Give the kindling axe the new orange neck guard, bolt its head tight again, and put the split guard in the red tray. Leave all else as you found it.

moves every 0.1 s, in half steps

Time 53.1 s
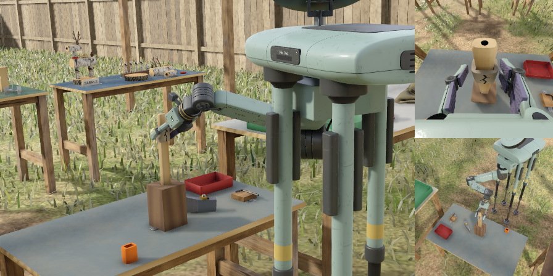C513 R458611737441558557570501571064e576608722

hold
hold
hold
hold
hold
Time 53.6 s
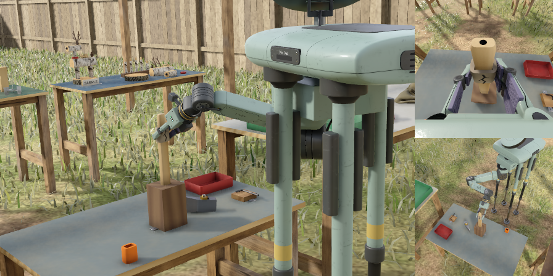C513 R458611736441558557570501571043e576608722

R500492500500500500496
R500480500
R500458500
R500438500
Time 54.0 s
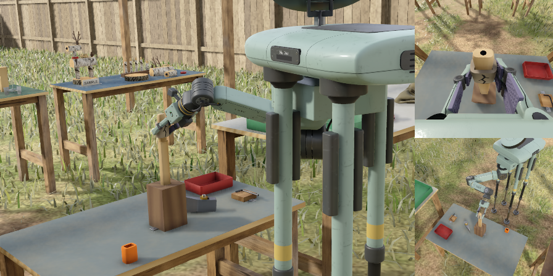C513 R458606737441558557570501571043e575605723

R500420500
R500410500
R500412500
R503420497
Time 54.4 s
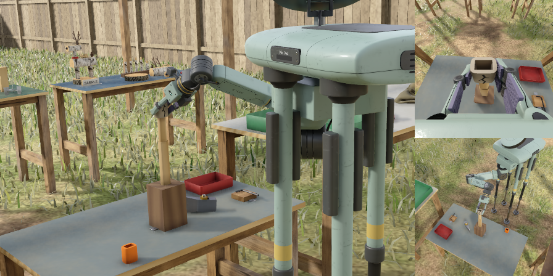C513 R458588737442558556570501571043e572595724

R517442488502496501500
R533468479502492501500
R551500470501488502500
R559530466498486501500
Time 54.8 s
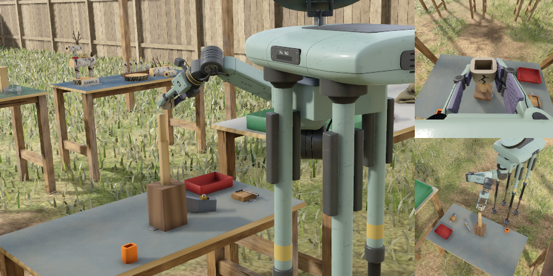C513 R466584732437557553565501576043e577592723

R556566477499488498500
R548592492499492498500
R537614505
R533624513
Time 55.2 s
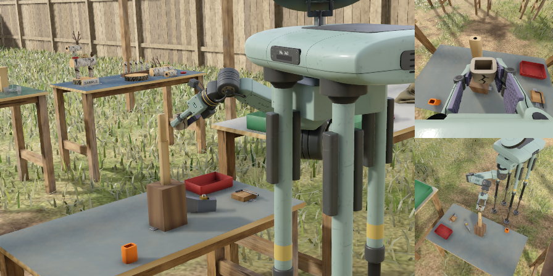C513 R475603730435557550562501579043e591608719

R529624514500498500500
R529624514
R530626516
R532626515
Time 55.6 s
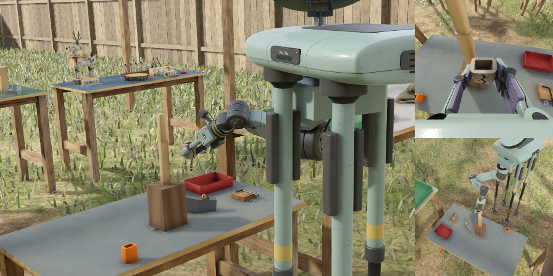C513 R481629734434557550561501579043e602629707

R532626515499498498500e551572428
R532628515e548562425
R532626515e544554426
R529624514e537546428
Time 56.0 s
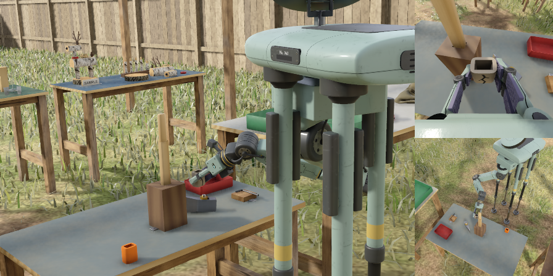C513 R487654737434557549560501580043e612643692

R529622512498498499500e531536436
R527620513e524530442
R517604509e514528456
R509592503e502526466
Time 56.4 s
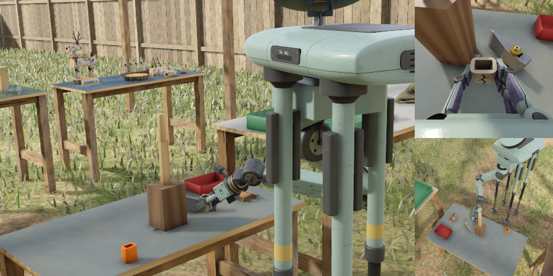C513 R491675739434557548559501580043e617650680

R502572499e497522478
R502548499500500500500
R500526500
R500514500
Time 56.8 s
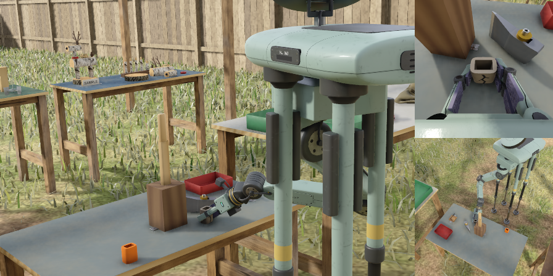C513 R492686739434557548559501581043e616653676

R500508500
hold
hold
R500502500500500500500
hold
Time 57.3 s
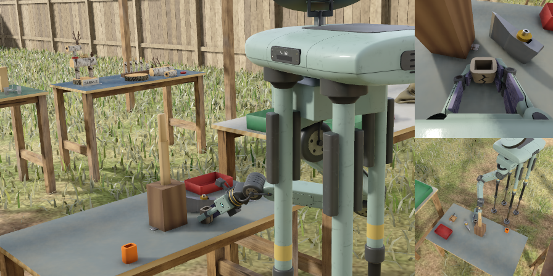C513 R492686739434556549559500581043e616654676

hold
hold
R500500500500500500500
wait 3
R500500500500500500515
hold
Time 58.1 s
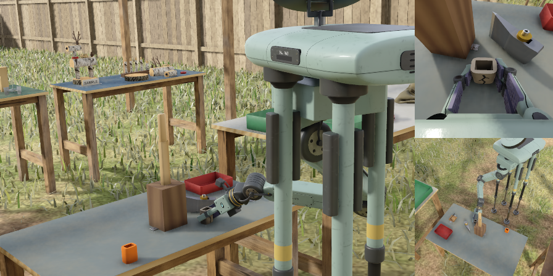C513 R492686739434556549559499581046e616654675

hold
hold
hold
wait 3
R504498499498500499500
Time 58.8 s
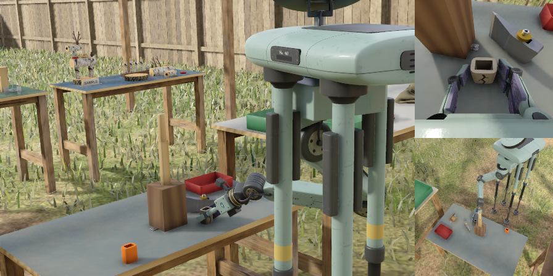C513 R492686739434556549559500581058e616654675

R509492495496500499505
R519472486495504497500
R525458478494510495508
R520464477496514493500e505498496
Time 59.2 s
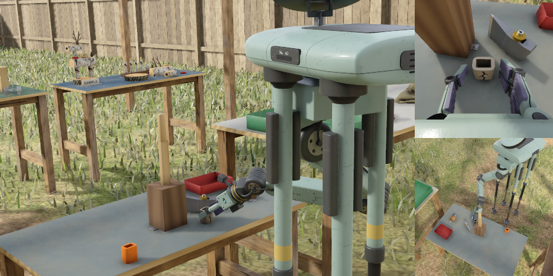C513 R495681736436559549562501579066e619652675

R509486483496514493500e495502504
R504496484496514493500e489504512
R504498486494514494500e487504512
R502496487494514494500e486504515
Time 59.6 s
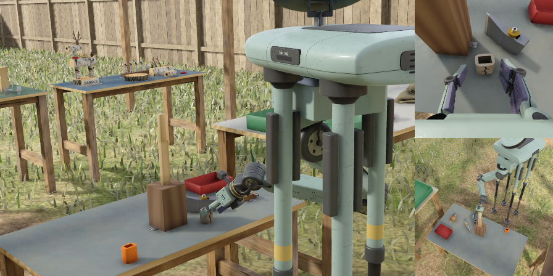C513 R497679733444564553569500572066e617653676

R502496487496514493500e483504513
R504500484496514493500e493478538
R505500482494514494500e503410593
R505496488494514494500e499360628
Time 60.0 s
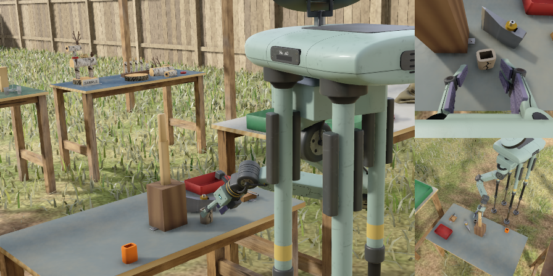C513 R497679729453568556576500565066e616646685

R503492489496514493500e483390601
R502494485496514493500e472442561
R498502473496510495500e465428563
R496510466497506497500e442362593
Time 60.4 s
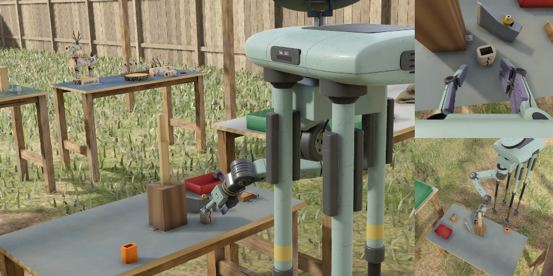C513 R498678726461572558582498558066e611628702

R496514459499504498500e409320605
R496512459498506499500e391340583
R495510462498506499500e393386555
R494512460e374392540
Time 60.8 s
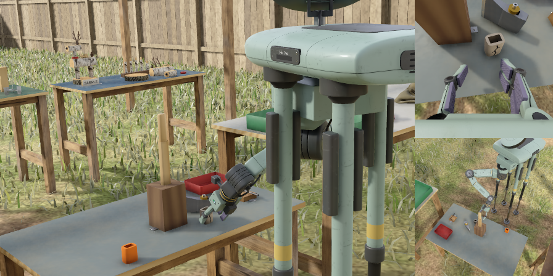C513 R497681718464572559583497555066e592597719

R495514464e341364527
R495510468499498498500e298340501
R494504473500498500500e303362476
R494502473e350416466
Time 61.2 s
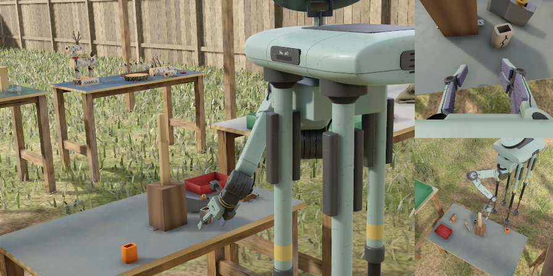C513 R496683712463572559583497556066e556570721

R494506473e416476479
R495508470500500500500e454510493
R495510470e473524502
R485512452502496501503e456538501
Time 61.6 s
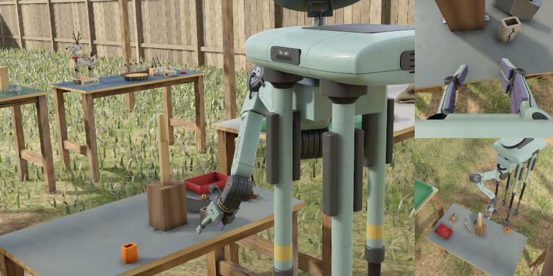C513 R495684705463572559583497556066e543568718

R469516418504492505503e424564496
R451512394507490508500e417600496
R434502393507488510500e421606486
R419492403507488510500e417578475
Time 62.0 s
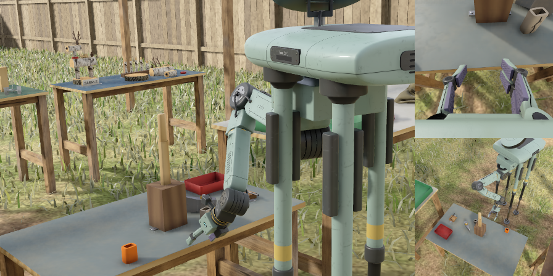C513 R486686687455567559579499561069e528585717

R406480416507488510500e414544463
R397472423507488510500e415528453
R397468429507488508500e425516452
R396466431507492508503e429510452
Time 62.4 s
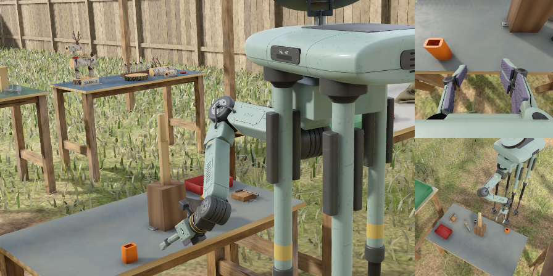C513 R465681670446561558574501568069e510592708

R399468436e432510449
R412470443501502504500
R425476454501504502500
R450484467
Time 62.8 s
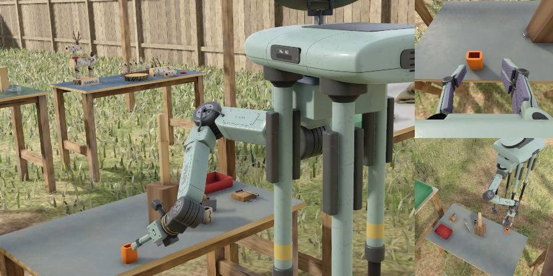C513 R447675659445559560574501567072e499594699

R469490480498502501500
R485494492
R495498497
hold
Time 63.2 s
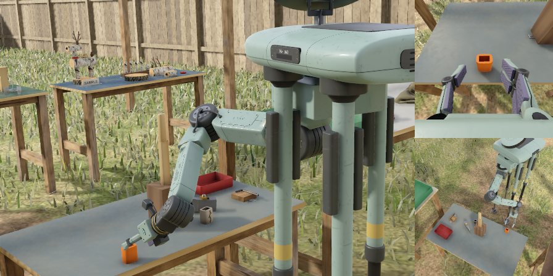C513 R443673656446559560575502566072e497595696

hold
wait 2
R497504503502500501500
R494508508502500501496
R486518517502500501500e496500499
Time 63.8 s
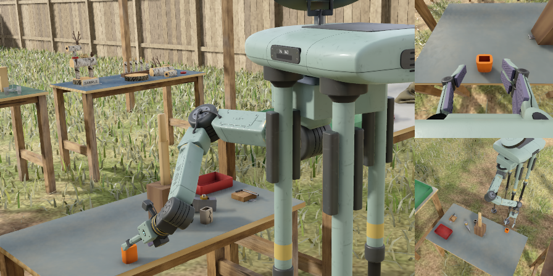C513 R442674657445558560575501566072e496595696

R478526525504500499494
R476534530504498499500
R474536531
R477534528
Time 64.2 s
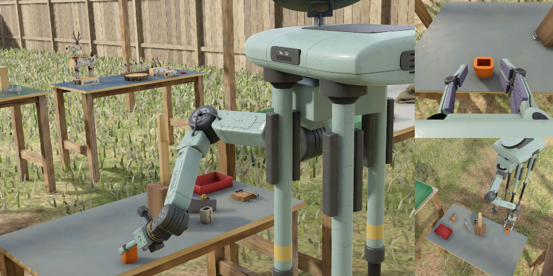C513 R438681662445557561574500567066e496597696

R480528523
R488520514
R492512509
R497504503
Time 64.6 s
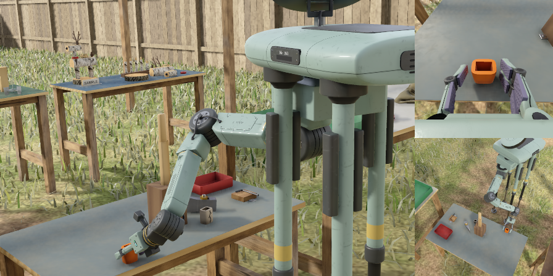C513 R434685666445557561574500567066e497599697

hold
hold
R500500500500500500473
hold
hold
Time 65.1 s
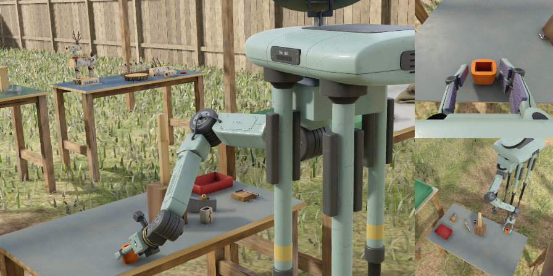C513 R434685666445557561574500567060e497599697

hold
hold
hold
hold
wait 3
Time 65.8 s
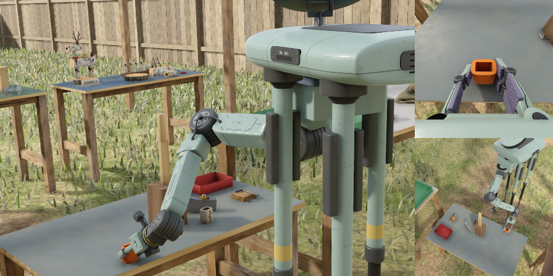C513 R434685666445557561574500567043e497599697

R500492500
R500480500
R501454504e507468510
R507432508e515446514
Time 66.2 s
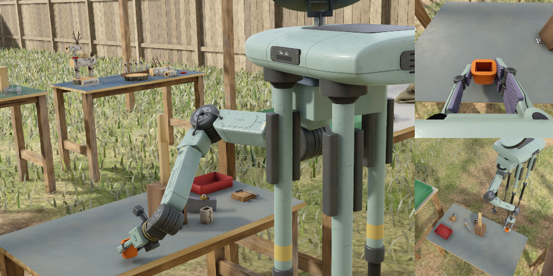C513 R435679666445557561574500567043e498596698

R516412526
R527402542
R536396556500498500500
R540396563e591402544
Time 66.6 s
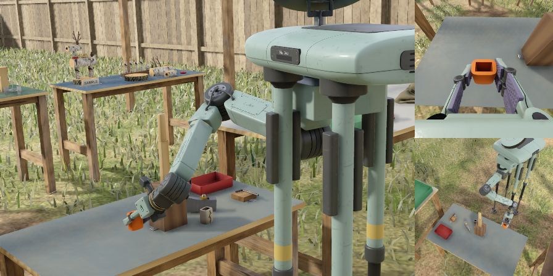C513 R441659675444557560573500568043e509580706

R543394566
R543396566500498500500e619434541
R543396566e637474551
R541398567501498502500e642504549
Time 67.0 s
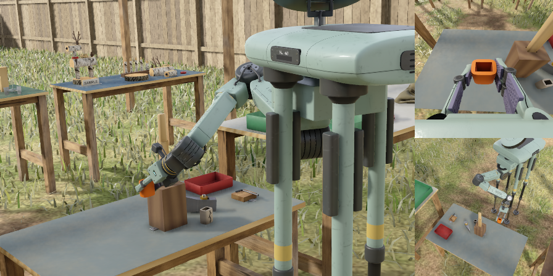C513 R449638688444558559573500569043e533566715

R542396569502498501500e643500536
R541396567e635502524
R541394567e629502513
R543396566500498500500
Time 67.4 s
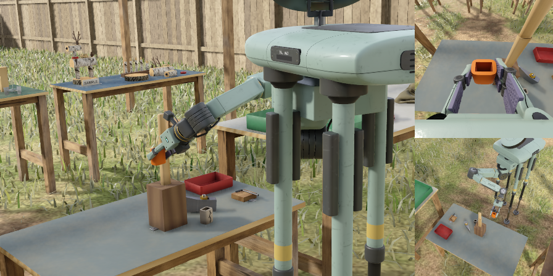C513 R457619700443557559572500570043e561566720

R544396568
R543396566501498502500
R540400563501498502500
R538402562
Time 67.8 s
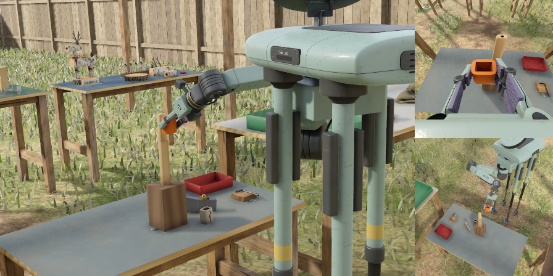C513 R467595715441557558570500571043e584563716

R532420551
R525438541502498499500
R516462526
R508478514
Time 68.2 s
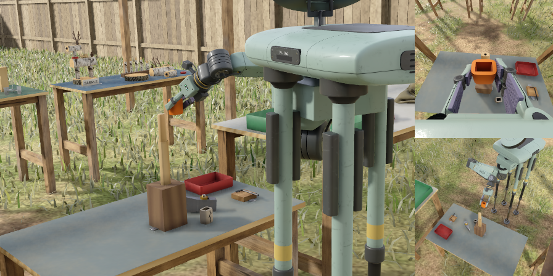C513 R472584723441557557569500572043e593562712

hold
R501498502
hold
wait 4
R495500504
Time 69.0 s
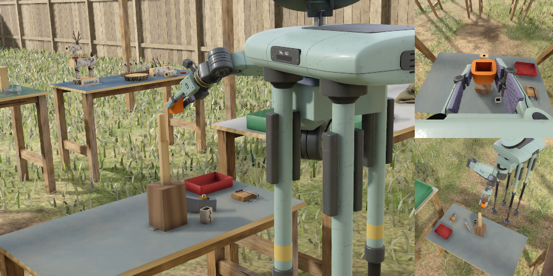C513 R472583723441557557570500572043e594562712

R487500512
R471500528500502500500
R458500542
R450498549
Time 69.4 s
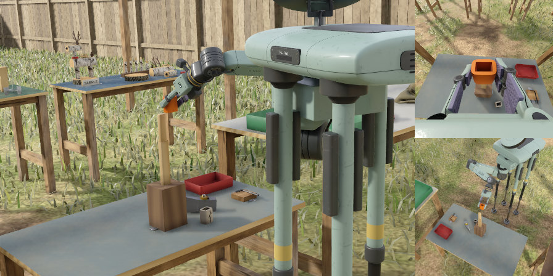C513 R467583728442557558570500571043e589562714

R449500551500502500500
R462506539
R474514525
R489518512e495504504
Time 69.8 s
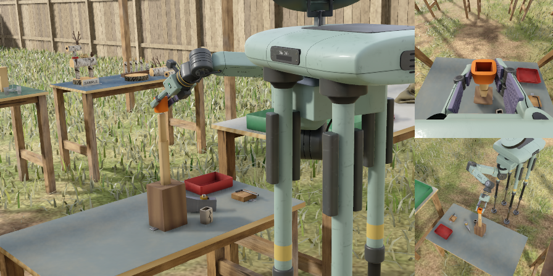C513 R458585737442557558571500571043e582563716

R497520503
R500514500
R500510500
hold
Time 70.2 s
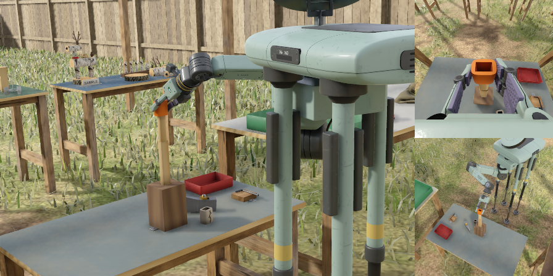C513 R458588737442557558571500571043e582563717

hold
hold
R500506500
R500516500
R502532499
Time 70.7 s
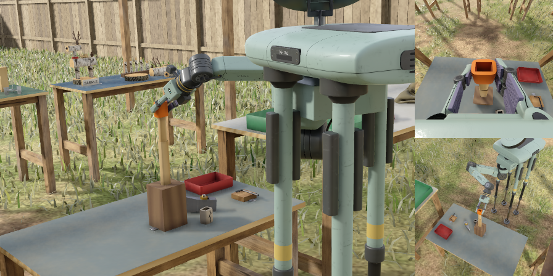C513 R458589737442557558571500571043e582564717

R502544499
R500554500
R500554500
R499556498
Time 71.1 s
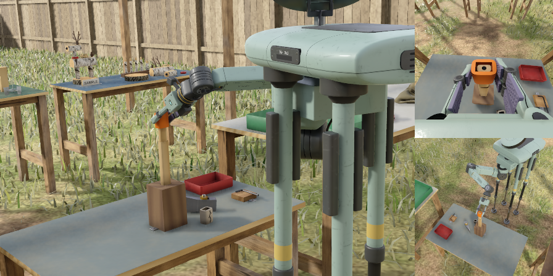C513 R458599737442557558571500571043e582569718

R502554499
R500548500
R500534500
R500522500
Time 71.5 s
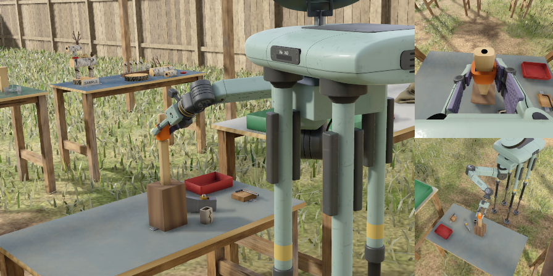C513 R458609737442557558571500571043e582574720

R500512500
R500504500
hold
hold
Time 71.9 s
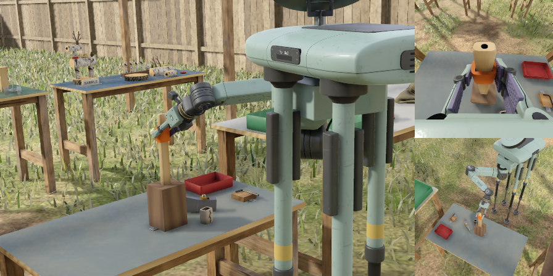C513 R458610737442557558571500571043e582575720

R500504500500498500516
hold
R500502500500500500500
hold
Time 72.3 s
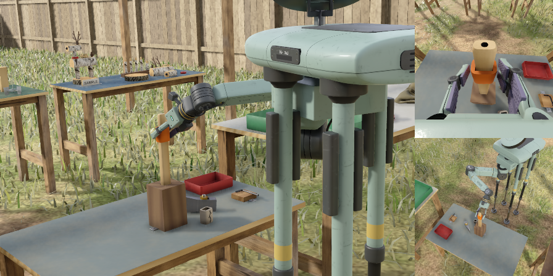C513 R458611737442557558570500571058e582576720

R500498500
hold
hold
hold
R505496496
